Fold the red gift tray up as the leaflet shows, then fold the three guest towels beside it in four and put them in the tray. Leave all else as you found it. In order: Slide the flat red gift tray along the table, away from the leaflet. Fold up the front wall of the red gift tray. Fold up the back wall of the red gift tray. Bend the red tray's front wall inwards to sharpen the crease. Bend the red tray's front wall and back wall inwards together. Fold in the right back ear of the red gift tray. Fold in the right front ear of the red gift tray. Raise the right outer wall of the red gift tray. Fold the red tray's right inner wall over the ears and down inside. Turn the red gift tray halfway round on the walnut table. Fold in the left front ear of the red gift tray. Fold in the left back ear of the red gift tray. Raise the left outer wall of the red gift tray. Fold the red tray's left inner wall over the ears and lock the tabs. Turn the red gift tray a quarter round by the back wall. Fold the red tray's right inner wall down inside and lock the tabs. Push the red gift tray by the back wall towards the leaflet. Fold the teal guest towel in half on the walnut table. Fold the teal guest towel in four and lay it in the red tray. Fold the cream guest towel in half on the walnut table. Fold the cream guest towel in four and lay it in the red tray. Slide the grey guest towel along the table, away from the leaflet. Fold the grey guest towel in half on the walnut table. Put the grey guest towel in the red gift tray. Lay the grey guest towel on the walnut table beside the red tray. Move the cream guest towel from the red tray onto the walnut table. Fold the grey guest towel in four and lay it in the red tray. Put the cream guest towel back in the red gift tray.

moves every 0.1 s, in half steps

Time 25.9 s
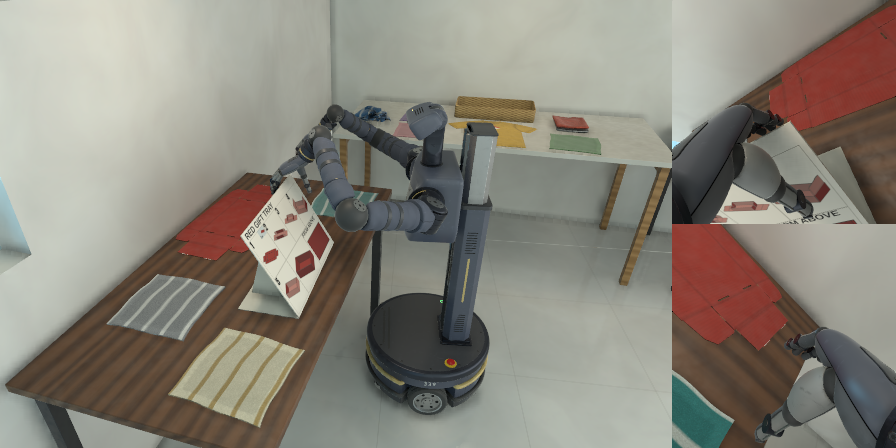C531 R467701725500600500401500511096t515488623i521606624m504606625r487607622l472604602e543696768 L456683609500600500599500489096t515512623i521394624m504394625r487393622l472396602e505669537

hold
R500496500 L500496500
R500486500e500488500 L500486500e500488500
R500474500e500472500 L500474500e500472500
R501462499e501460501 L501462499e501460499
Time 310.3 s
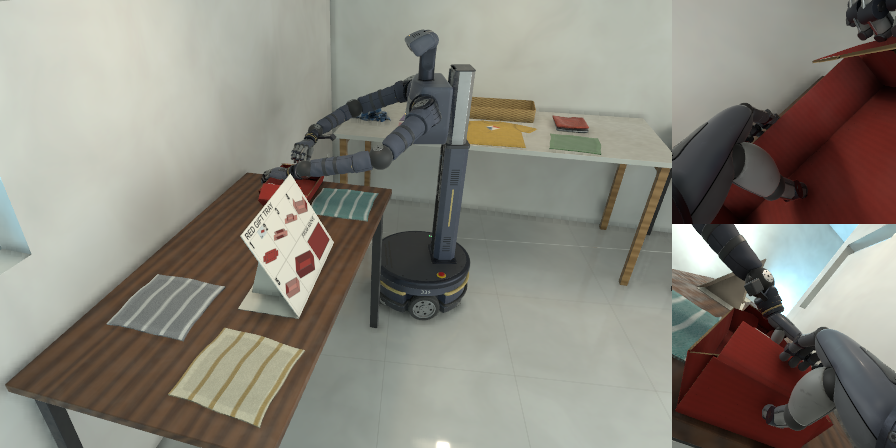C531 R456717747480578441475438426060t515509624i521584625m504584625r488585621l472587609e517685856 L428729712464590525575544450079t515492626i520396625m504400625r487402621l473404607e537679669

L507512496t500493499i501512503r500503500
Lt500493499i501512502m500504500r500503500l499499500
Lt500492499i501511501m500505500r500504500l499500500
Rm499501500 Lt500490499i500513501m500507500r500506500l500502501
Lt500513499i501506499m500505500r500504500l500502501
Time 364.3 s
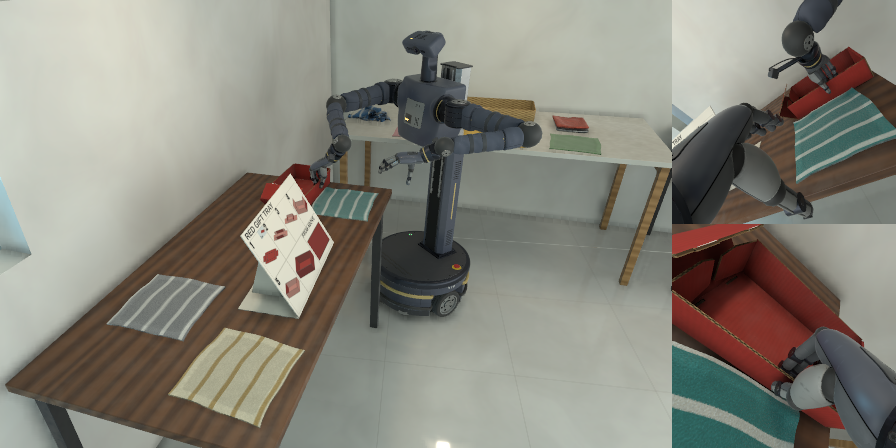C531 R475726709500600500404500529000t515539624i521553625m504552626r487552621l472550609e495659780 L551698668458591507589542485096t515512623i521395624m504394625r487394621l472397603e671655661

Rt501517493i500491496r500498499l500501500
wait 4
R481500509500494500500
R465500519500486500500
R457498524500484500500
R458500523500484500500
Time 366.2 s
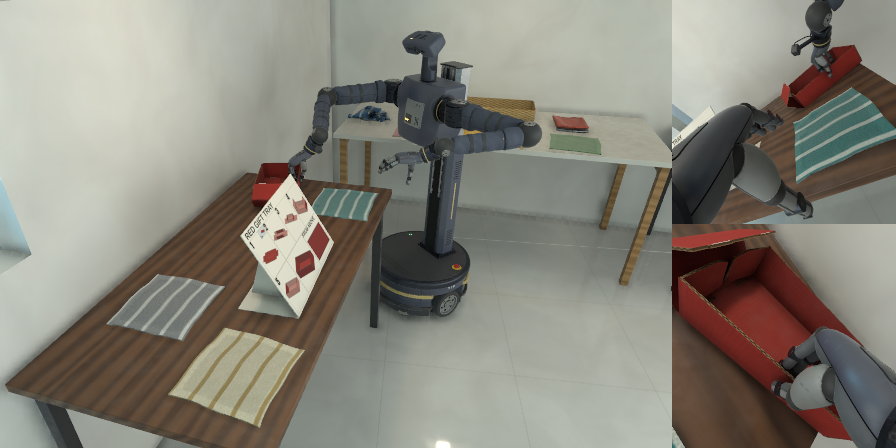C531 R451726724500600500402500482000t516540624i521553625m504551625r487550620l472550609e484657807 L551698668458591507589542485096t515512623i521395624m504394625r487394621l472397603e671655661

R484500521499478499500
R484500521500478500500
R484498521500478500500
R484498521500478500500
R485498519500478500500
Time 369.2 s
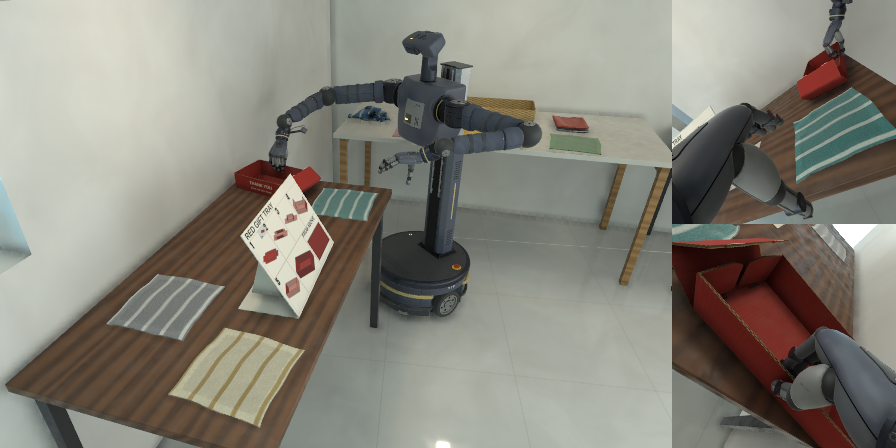C531 R431726751500600500476500403000t516540624i521554626m504551625r487550620l472550609e483664836 L551698668458591507589542485096t515512623i521395624m504394625r487394621l472397603e671655661

hold
hold
hold
hold
hold
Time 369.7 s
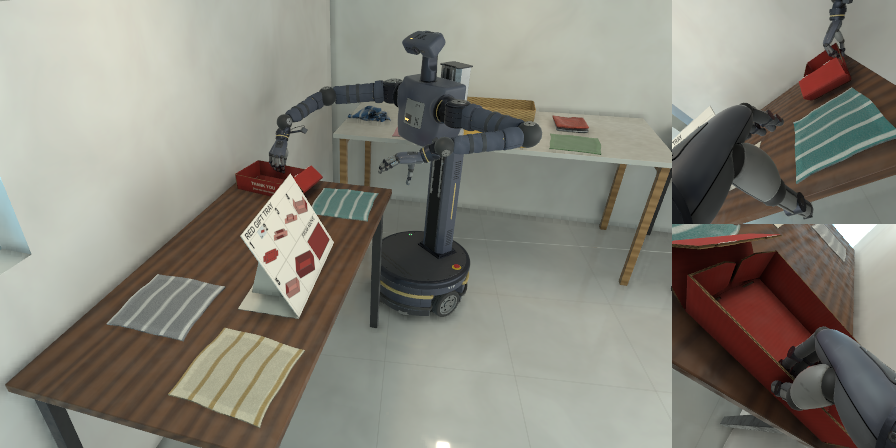C531 R431726752500600500476500403000t516539624i522554625m504551625r487550620l472550609e483664837 L551698668458591507589542485096t515512623i521395624m504394625r487394621l472397603e671655661

hold
hold
hold
hold
hold
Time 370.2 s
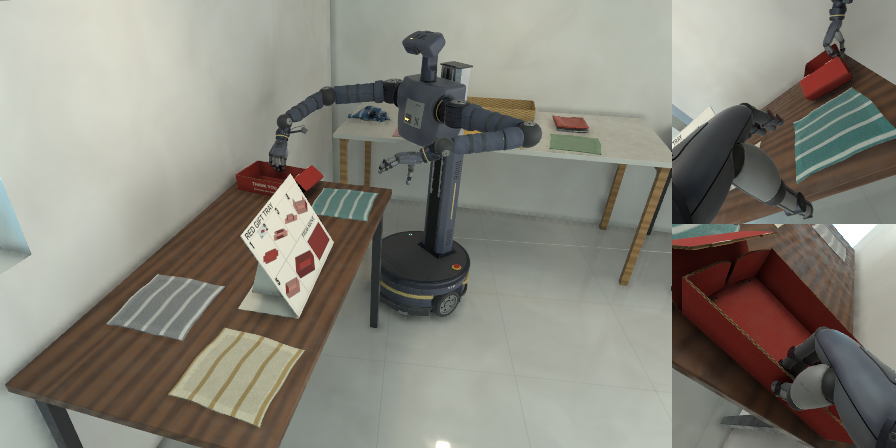C531 R431726752500600500476500403000t515539624i522553625m504551625r487550620l472550609e483664837 L551698668458591507589542485096t515512623i521395624m504394625r487394621l472397603e671655661

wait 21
Rt498511496i499493497
Rt499503499i500498499m500499499
Rt500499500i500501500m500501500r500501500l500501500
Rt500498500i500502500m500502500r500503500l500503500
Rt500497500i500503500m500504500r500504500l500504500
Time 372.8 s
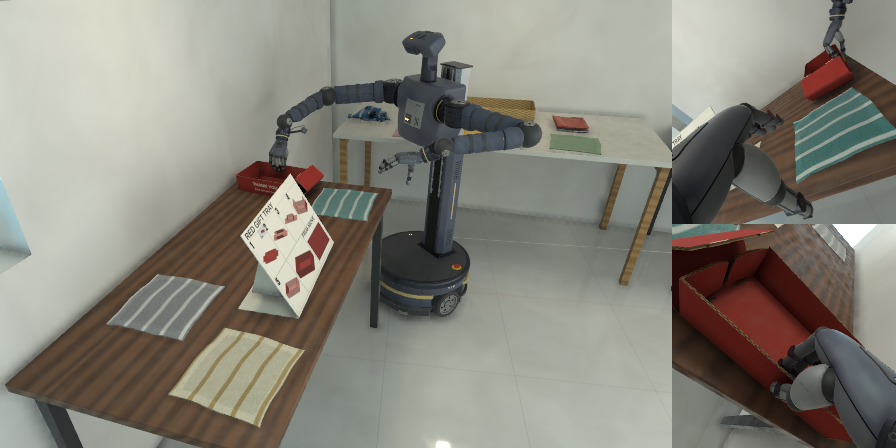C531 R431726752500600500476500403001t516537625i522555625m504552626r487551620l472551609e483664837 L551698668458591507589542485096t515512623i521395624m504394625r487394621l472397603e671655661

Rt500496500i500504500m500506500r500506500l499506500
Rt500494500i500506500m500509500r500508501l500510500
Rt500497500r500507501l500508500
Rm500504500l500507500
Ri499501500l500503500
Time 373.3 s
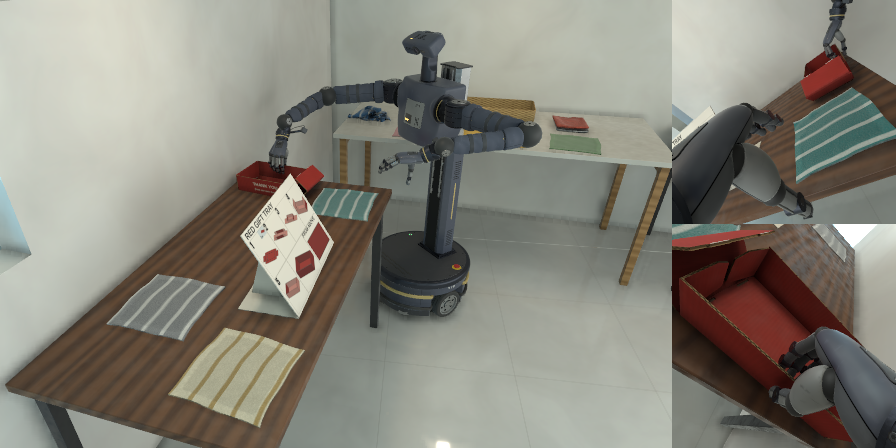C531 R431726752500600500476500403014t515532625i522561625m504562625r487561621l472562609e483664836 L551698668458591507589542485096t515512623i521395624m504394625r487394621l472397603e671655661

hold
Rr500501500
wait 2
R500490500t499497500i500503500m500502500r500503500l500503500 L481500512501502501500
R500480500t499496500i500504500m500503500r500504500l500504500 L462500524500504503500
R499476501t500495500i500505500m500505500r500505500l500505500 L454500527500506503500
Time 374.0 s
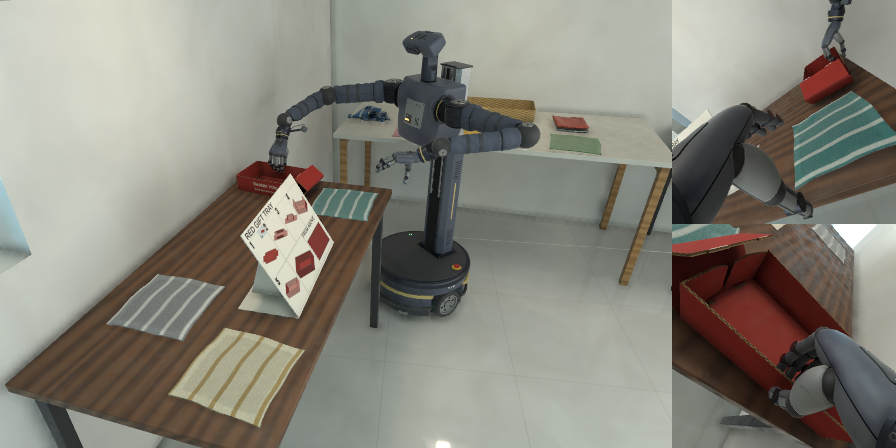C531 R432724752500600500476500403019t515530625i521564625m504564625r487565621l472566609e483663837 L547698670458590508589543483096t515512623i521395624m504394625r487394621l472397603e667655658

R499476501i500503500m500503500r500503500e497482500 L454500527501504504500
R500476500t500495500i500504500m500505500r500504500l500505500 L455500525501504504500
R501478499t500497500m500503500l500503500 L457500527501506504500
R501480499t500495500i500505500m500505500r500505500l500505500 L457500527
R499478499t500497500i500503500m500502500r500503500l500502500 L455500525501504504500
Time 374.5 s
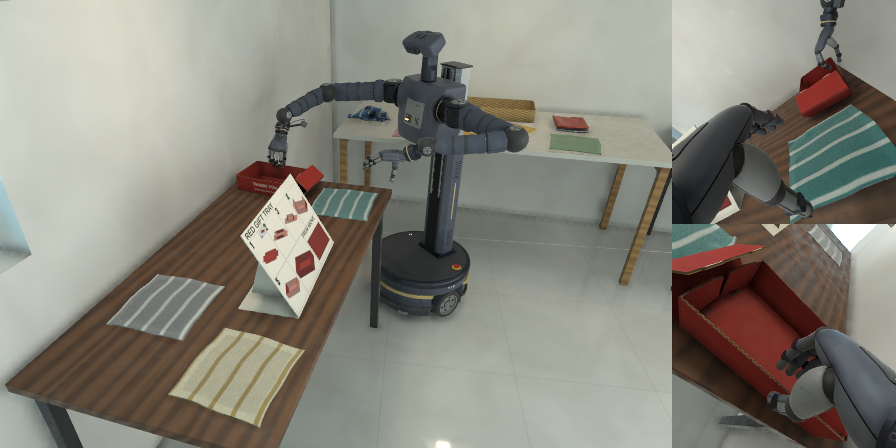C531 R431718752500600500476500403031t515524625i521570625m504570625r487570621l472572609e483659837 L535698677455589511587546480096t515512623i521395624m504394625r487394621l472397603e655656651

R499478499t500494500i500505500m500505500r500505500l500505500 L457500524501504504500
R499478496t500497500i500503500m500503500r500502500l500503500 L457502524501504504500
R499480493t500494500i500506500m500506500r500506500l500506500 L457502524501506504500
R499482493t500497500i500503500m500503500r500503500l501503500 L457502524
R499488493t500494500i500506500m501506500r500506500l501505500 L458502523500504503500
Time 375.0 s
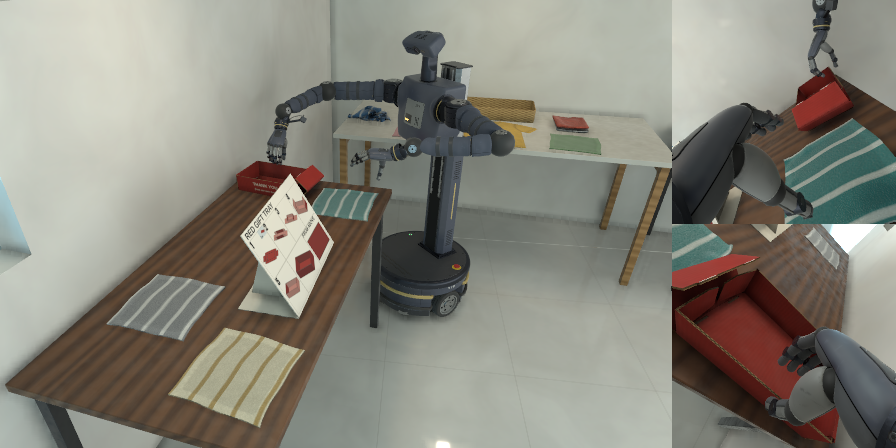C531 R431713750500600500476500403044t515517625i521577625m503577625r487577621l472579609e483657836 L523698684453587514584549477096t515512623i521395624m504394625r487394621l472397603e641658647

R497490494t500497500i500502500m501502500r500502500l500502500 L458502523501504504500
R496494493500504500500t500494500i500506500m500506500r500506500l500504500 L458500523501506504500
R495496491500506500500t500497500i500503500m500503500r500503500l500503500 L458502523501506504500
R493498487500508500500t500494500i500506500m500506500r500506500l501505501 L458502523501504504500
R492496486500508500500t500497500i500503500m500503500r500503500l500504500 L458502523501504504500
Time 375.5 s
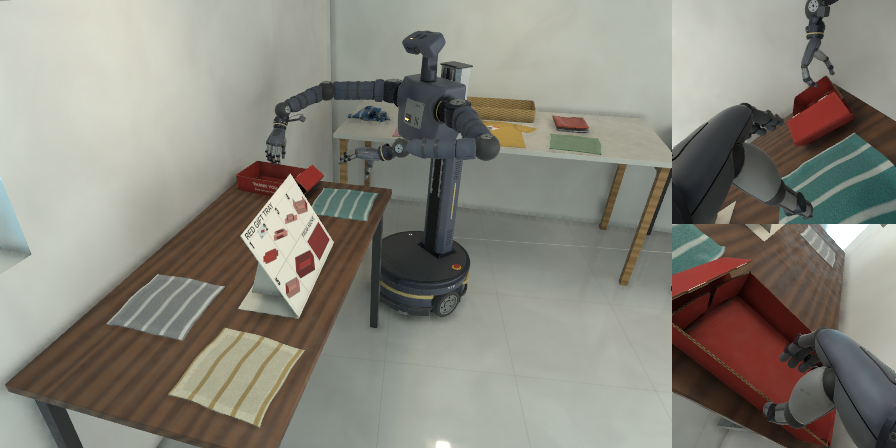C531 R430711748500600500472500404057t515511625i521583625m504583626r487583621l473585609e483656834 L512699690451585517581552474096t515512623i521395624m504394625r487394621l472397603e628662645

R492496483500508500500t500494500i500506500m500506500r500506500l500505499 L458502523500504503500
R489496483500506500500i500503500m500503500r500503500 L458502520500504503500e449504501
R488498481500506500500t500494500i500506500m500506500r500506500l499507498 L458502520501504504500
R487498480500508500500 L458502520501504504500
R487498480500508500500t501494500i500506500m500506500r500506500l499507497 L460502521501504504500
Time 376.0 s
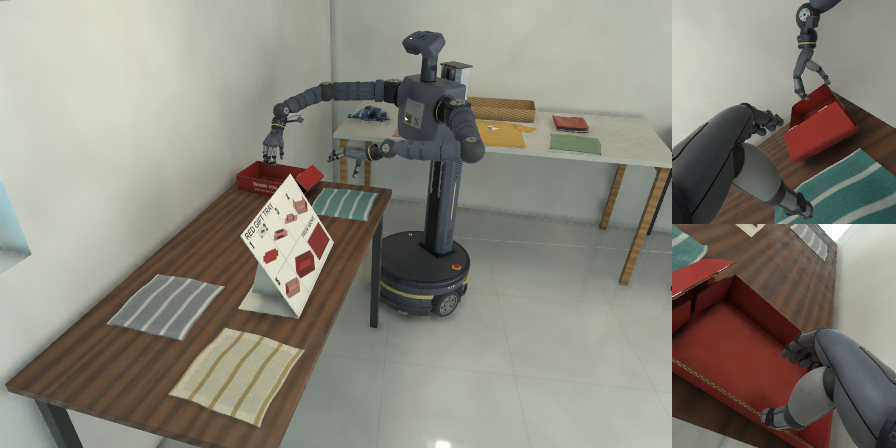C531 R427711743500600500466500406072t514504625i521591625m504591626r487591621l472591609e482656828 L500699696449584520579554471096t515512623i521395624m504394625r487394621l472397603e615664645

R488498481501506501500t501495500l500505498 L460502521501506504500
R489500480501506501500t500494500i500505500m500505500r500505500l500505498e499492476 L460504521
R489500480499508501500t500495500i500504500m500505500r500505500l500506497 L458504520500504503500
R487504480497508500500t500495500i500505500m500505500r500505500l500505498 L460504518501504504500
R485510478499508501500t500496500i500504500m500505500r500505500l500505498 L460504518501504504500
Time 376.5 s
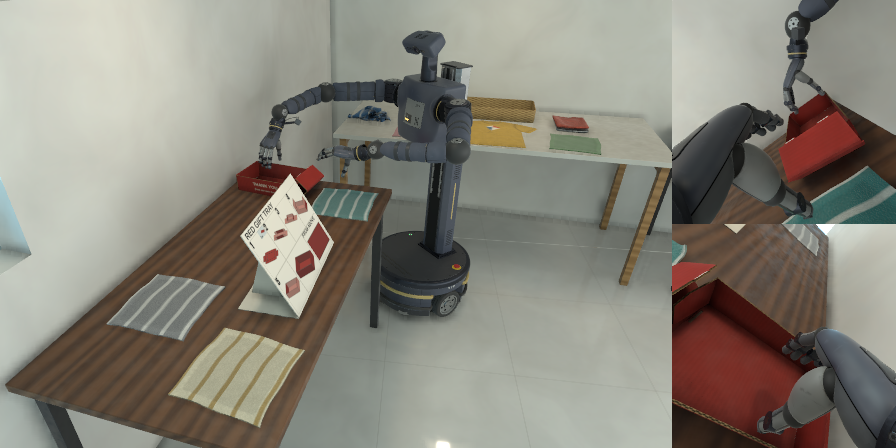C531 R424711738500600499459499409088t515495625i521598625m504598626r487599622l473597606e482655821 L489700701448582523575557468096t515512623i521395624m504394625r487394621l472397603e603665647

R487514477499510501500t500496500i500504500m500504500r500504500 L461504520501504504500
R488516478497510503500t500496499i500504499m500505500r500505500l499505497 L461506520501504504500
R492518486497508503500 L461510520501502504500
R495520491499506501500t500497499i500502499m500503499r500503500 L460514518503500506500
R499530496m500502500 L460520518503500506500
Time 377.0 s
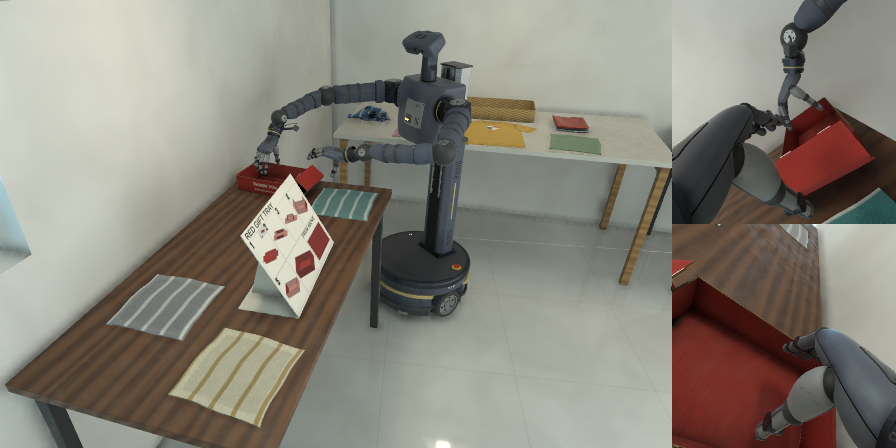C531 R421715733499600498453497412096t515490624i521601626m504604625r487605622l472603603e482658816 L478703707445580525572561467096t515512623i521395624m504394625r487394621l472397603e592669651

R500540497m500502500r501502500 L461526517503500506500
R500548500i500505498l501499501 L461528517503500506500
R499550501 L465526516503500506500
R500532500l500501500 L478516509
R503512500 L493506504
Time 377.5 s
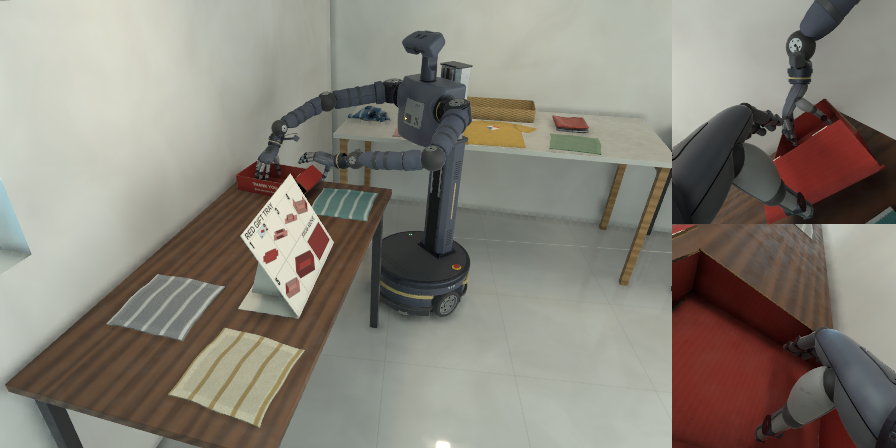C531 R421727733499600498452497412096t515488623i521601626m504606625r488607622l472603603e483664814 L469709711442577527570564468096t515512623i521395624m504394625r487394621l472397603e584676656

hold
hold
hold
hold
hold
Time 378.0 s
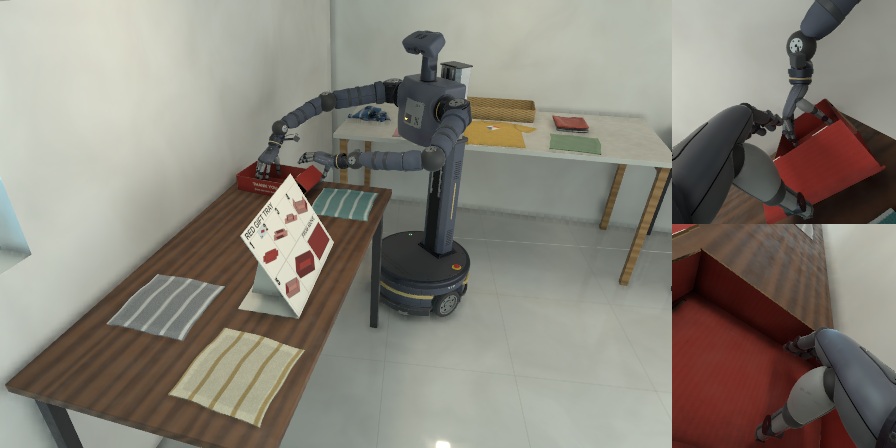C531 R421727733499600498452497412096t515488623i521601626m504606625r488607622l472603603e483664814 L469709711442577527569564468096t515512623i521395624m504394625r487394621l472397603e584676656

hold
hold
hold
hold
R500500500
hold
hold
R500500500
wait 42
R500512500 L500506503
R503524500e500506494 L500514506
R503528500 L498518507500498500500
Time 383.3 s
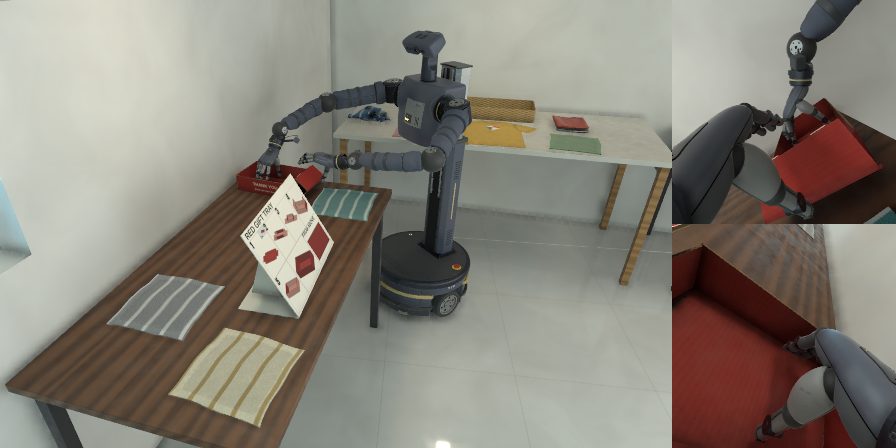C531 R421729733499600498452497412096t515488623i521601626m504606625r488607622l472603603e483665814 L469710712442577527569564468096t515512623i521395624m504394625r487394621l472397603e584678657

R501522501 L498516507
R501520501 L498516507
R501516501 L497514506t500499500m500501500
R501516501 L494514505
R500512500 L494514505t500499501i500501501r500501500l500499500
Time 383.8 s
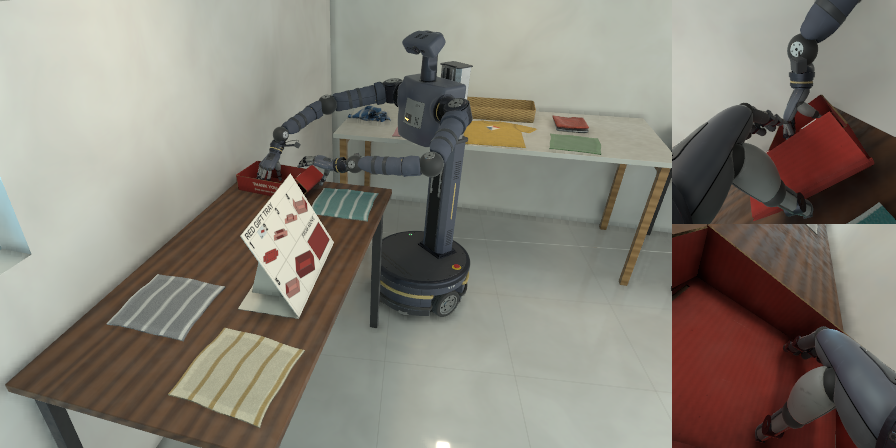C531 R421734733499600498452497412096t515488623i521601626m504606625r488607622l472603603e484668813 L468715713441576527570564469096t515511623i521395624m504394625r487394621l472397603e584683659

R500510500 L494516505m500501500
R500508500 L493514504t500499501m500502500r500502500l500501500
R500510500 L490514504
R500512500 L487514504
Li500501500
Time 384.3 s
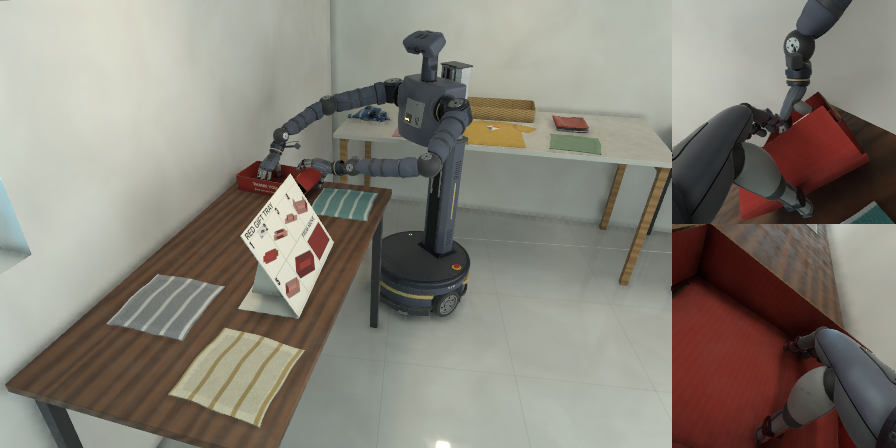C531 R421735733498600497452497412096t515487623i521601626m504606625r488607622l472603603e484669812 L466718714441576527570564468096t515511624i521396625m504396625r487396621l472398603e581684661

Rt501501500
L497500500
hold
Rt501502501m500501500 Lt500498501i500502501r500502500l500501501
L491504503m500503500l500502502
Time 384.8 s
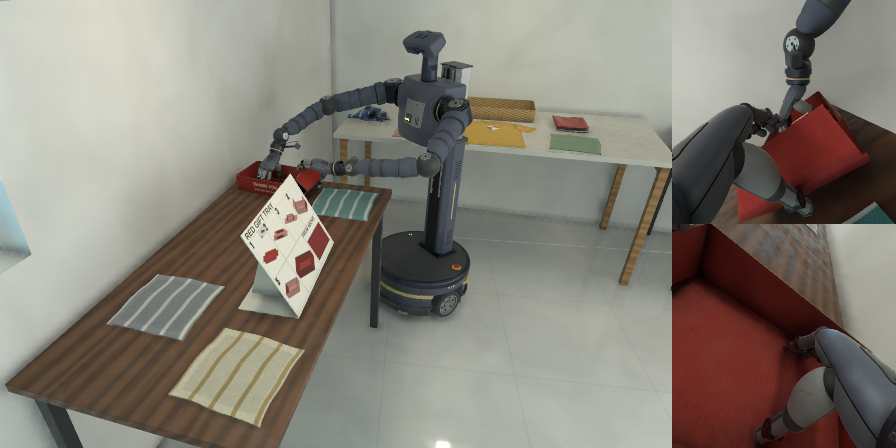C531 R421735733498600497452496412096t515487622i521601626m504606625r488607622l472603603e484669813 L465719715441576527570564468096t515510624i521397625m504396625r487396621l472398603e581684661

L483504505t500495501i500504501m500504500r500504500l500501501
L480504508t500496501i500504501m500501500l500503502
Rt501502500 L483502508499500499500t500490502i500507501m500502500r500506500l500505503
L486500505t500482503i500510501m500504500
L487496504500500497500t500482503i500509501
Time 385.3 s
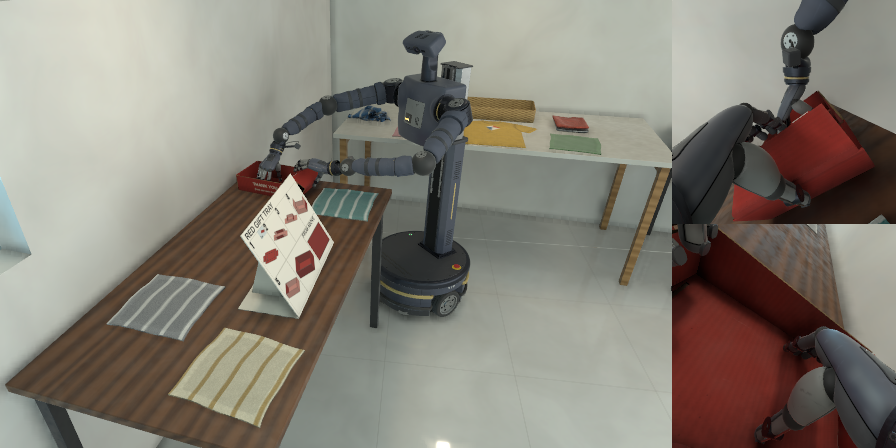C531 R421735733498600497452497412096t515487622i521601626m504606625r488607622l472603603e484669812 L461719716442577526570564468081t515499626i521406627m504401625r487403621l472404607e577683663

Rt501503501 L487496504499500496500t500483502i500508501m500504501
L486496505t501482501i500509501m500503501
Rt501504501 L486496505497500497500t501482500i500511500m500504500r500502500l500499500
Rt502504501 L484496506499500496500i500512501
L484498506497500494500r500502500
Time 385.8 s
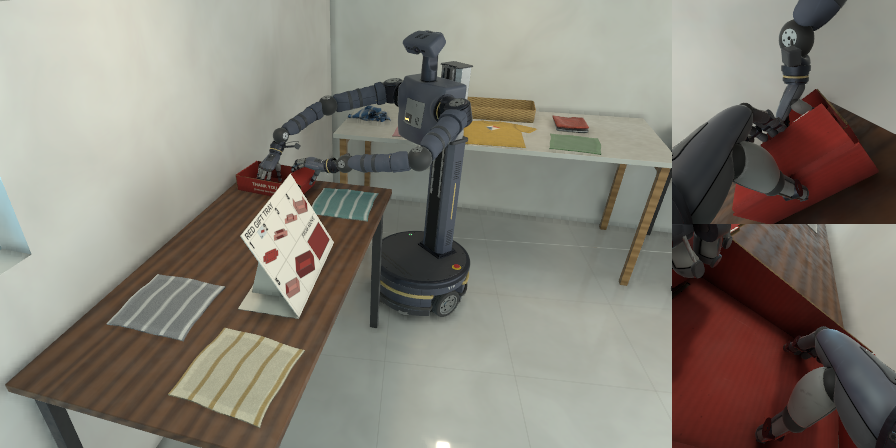C531 R421735733498600498452497412096t514488623i521602626m504607625r488607622l472603603e484669812 L458718717445580525573560467075t515497627i521408626m504406626r487405621l472405607e573679665

L484498506497500494500t501479499i500512500m500502500r500502500l500502501
Rm501499501 L486498508497500494500l500502501
L486500508496500493500t501478499i499512500r500502500
Rt503503501 L488500508496502490500i499511500
L491502505496502490500
